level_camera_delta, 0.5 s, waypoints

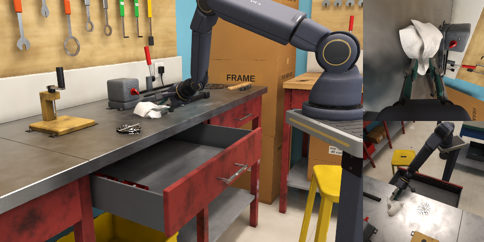R -76 259 1221, -56 50 66, -32 -87 38, 27. Camera 438, -1 25 97, 100 3 0

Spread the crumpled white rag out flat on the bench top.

R489499513500500500500
